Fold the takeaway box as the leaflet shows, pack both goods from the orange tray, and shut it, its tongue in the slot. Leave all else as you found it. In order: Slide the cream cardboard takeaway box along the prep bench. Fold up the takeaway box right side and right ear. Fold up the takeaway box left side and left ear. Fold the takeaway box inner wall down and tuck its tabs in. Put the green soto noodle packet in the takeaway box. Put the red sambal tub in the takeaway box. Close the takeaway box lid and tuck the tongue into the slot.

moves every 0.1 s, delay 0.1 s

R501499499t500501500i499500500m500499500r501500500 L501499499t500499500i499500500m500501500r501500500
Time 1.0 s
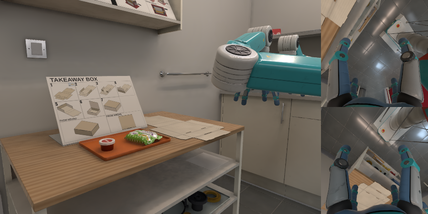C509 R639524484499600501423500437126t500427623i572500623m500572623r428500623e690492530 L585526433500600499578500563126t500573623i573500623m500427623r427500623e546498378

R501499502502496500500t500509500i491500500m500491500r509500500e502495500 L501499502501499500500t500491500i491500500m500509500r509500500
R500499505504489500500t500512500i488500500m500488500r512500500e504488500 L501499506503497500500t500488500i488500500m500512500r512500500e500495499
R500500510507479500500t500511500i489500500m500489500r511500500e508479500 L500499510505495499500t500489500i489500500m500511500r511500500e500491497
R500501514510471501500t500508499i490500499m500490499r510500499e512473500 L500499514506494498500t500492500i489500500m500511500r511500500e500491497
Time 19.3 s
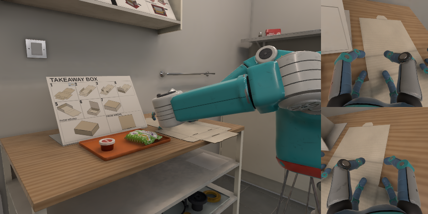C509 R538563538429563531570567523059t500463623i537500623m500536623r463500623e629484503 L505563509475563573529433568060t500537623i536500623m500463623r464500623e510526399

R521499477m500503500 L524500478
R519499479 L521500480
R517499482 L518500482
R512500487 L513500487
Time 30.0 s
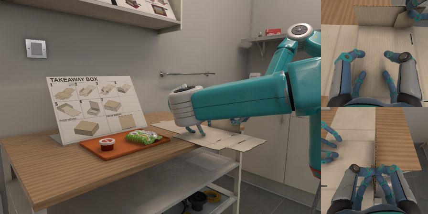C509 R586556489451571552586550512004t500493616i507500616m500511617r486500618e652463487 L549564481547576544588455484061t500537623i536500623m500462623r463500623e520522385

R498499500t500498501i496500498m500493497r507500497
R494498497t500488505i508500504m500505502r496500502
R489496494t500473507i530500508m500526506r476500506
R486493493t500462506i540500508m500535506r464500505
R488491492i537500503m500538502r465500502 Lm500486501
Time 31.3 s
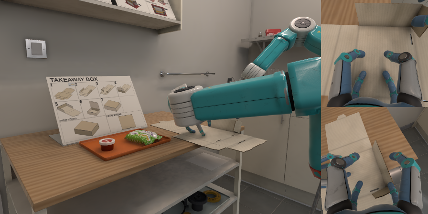C509 R578545491473580554581549467094t500449623i551500623m500556622r448500623e649458481 L549564481547576544588455484061t500537623i536500623m500462623r463500623e520522385

R492500516485533501500e488516502
R493500517484533501500e487518502 Lm500488501r480500501
R493500518484533500500m500499500
R492501518485533500500
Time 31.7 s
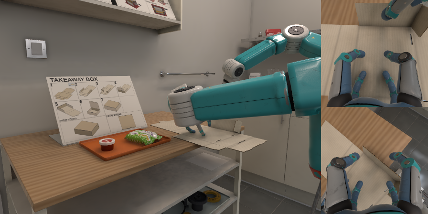C509 R575546498498591541552536423091t500449623i551500623m500552623r448500623e643465482 L549564481547576544588455484061t500537623i536500623m500462623r463500623e520522385

R492502517486534501500
R493504515486532501500 Lm500489501
R494512513489524500500
R495520510493516500500
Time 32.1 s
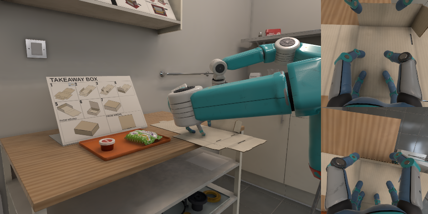C509 R573548505512598518508518402090t500448623i551500623m500552623r448500623e637478484 L549564481547576544588455484061t500537623i536500623m500462623r463500623e520522385

R494525503497508500500e489522496
R493525497e491516494
R490520492e490514492 Lm500490501r481500501
R489515491e489513491
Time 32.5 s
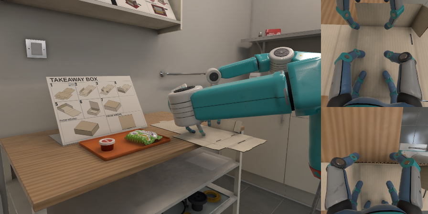C509 R570559505514598513498513401090t500448623i551500623m500552623r448500623e632488482 L549564481547576544588455484061t500537623i536500623m500462623r463500623e520522385

R489513490
R490513491 Lm500490502
R493511495 Lm500491502r481500502
R497510498 L500509498
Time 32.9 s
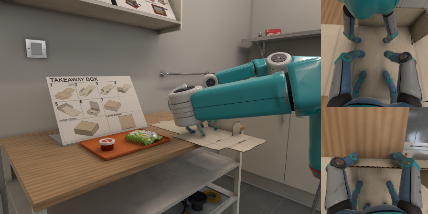C509 R566565501514598513498513401091t500448623i551500623m500552623r448500623e627494478 L549564481547576544588455484061t500537623i536500623m500462623r463500623e520522385

R499510500t500501501 L500502497
R500512500 L499495493m500491501
L494487484m500493500r483500500
L490482475500498499500m500502499r489500499
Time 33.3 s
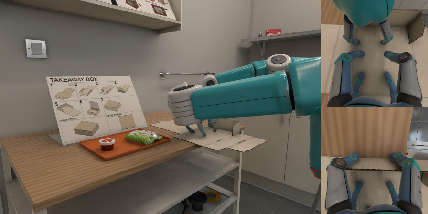C509 R565566501513598512498513401092t500447623i551500623m500552622r449500622e627496478 L549562479547577543588455484068t500537623i536500623m500455625r452500626e519521385

Rt500502500 L488482469499492495500m500507499r507500499
Rm500499502r498500501 L489487465497485490500m500508499r515500499
L490493464496477485500m500506499r515500498
Rt500502500 L492497465495471482500r510500499
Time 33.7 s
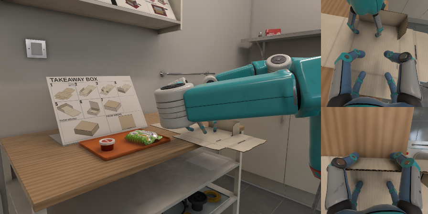C509 R565566501512599512498512401091t500448623i551500623m500552622r450500622e627496478 L544555465547573549584446500062t500537623i536500623m500461624r456500624e511519370

Rr497500502 L493499464495469480500r505500499
Rm500498502 L493500464495468480500
Rt500502500 L493501464494468480500
Rr496500501 L494503466495470480500
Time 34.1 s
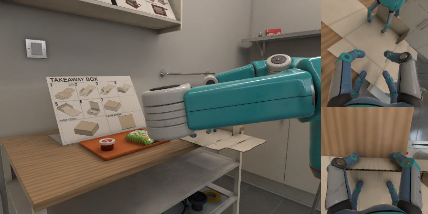C509 R565566501512599512498512401091t500448623i551500623m500552623r450500623e627496478 L542555449539565565556427539060t500537623i536500623m500463623r463500623e506519347

L495512473497476483500
L497522482499483488500
Rr495500501 L500529493501491493500
L504529502502497497500
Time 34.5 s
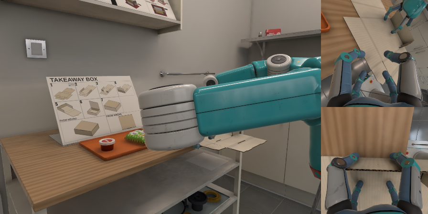C509 R565566501512599511498512401091t500448623i551500623m500552623r450500623e627496478 L540561439531559575524419554060t500537623i536500623m500463623r463500623e506518331

L509518510
Rr494500500 L514505515
L515498517498500501500
L514493515495500502500
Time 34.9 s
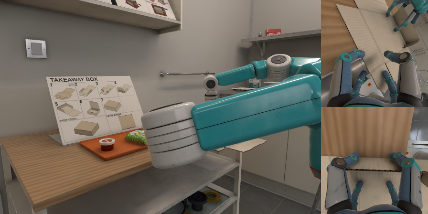C509 R565566501512599511498512401091t500448623i551500623m500552623r450500623e627496478 L545568443531558576522418553060t500537623i537500623m500463623r463500623e507526334

Rm500498501 L509485512490500504500
Rr493500500 L504479508487500505500
L504476505491500503500
L506476506
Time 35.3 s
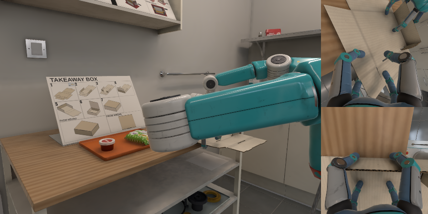C509 R565566501512599511498511401091t500448623i551500623m500552623r450500623e627496478 L549562448527570566527428564063t500537623i537500623m500460624r463500623e507523344

L509476508m500505499e499487513
Rr492500500 L512479511m500510498
L515484514500499499500m500513498
L517489516501497499500m500516498
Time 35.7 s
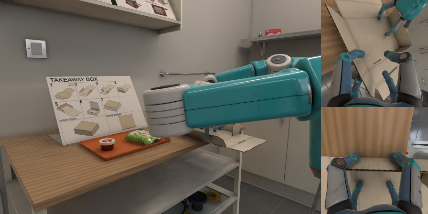C509 R565566501512599511498512401091t500448623i551500623m500552623r449500623e627496478 L553554451526570566527429565070t500537623i537500623m500453624r463500623e506518350

L518495518505494498500m500517497
Rm500498501r491500500 L518502518507492497500m500519497
L517509516508491497500m500519497
Rt500502499 L514513513507491498500m500513498
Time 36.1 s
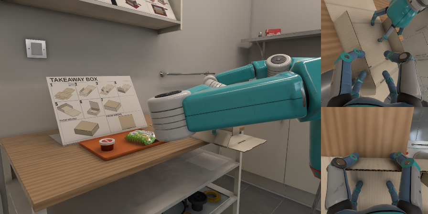C509 R565566501512599511498512401090t500448623i551500623m500552623r449500623e627496478 L560553458522565573519424562058t500537623i537500623m500466622r463500623e508522358

L508509507504494498500
Rm500498501 L501503502m500499502
Rt500502500r491500500 L492494494498499500500m500493504
Rr490500500 L484486486496500501500m500490504
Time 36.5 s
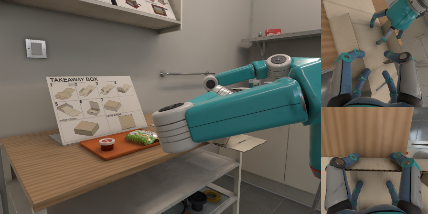C509 R565566501512599511498512401090t500449622i551500623m500552623r449500623e627496478 L562554460517561577514421560046t500537623i537500623m500478619r463500623e511530360

L480483480495502505500m500487504
Rt500501501 L480485476496506510500m500485503e489468478
L482489476498514519500m500485503
L486494477500520527500m500488502
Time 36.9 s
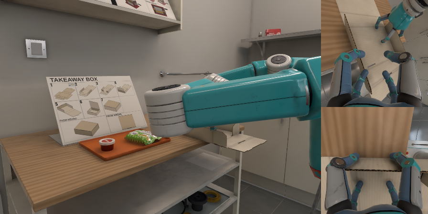C509 R565566501512599511498512401090t500448623i551500623m500552623r449500623e627496478 L554548451514567573527427563057t500537623i537500623m500467623r463500623e507519353

L489498479501522531500m500497500
Rr489500500 L491504481501519528500m500502499
L495516486500504518500
L501525493499487509500
